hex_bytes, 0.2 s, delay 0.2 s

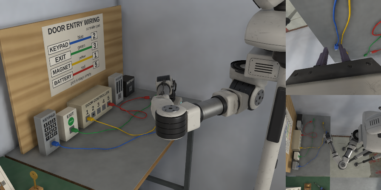R 140 638 1226, 22 87 44, -89 0 47, 35. Base. Camera 692, 0 40 92, 100 0 0

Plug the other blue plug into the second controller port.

7908268898707FF8C8AF0800800800
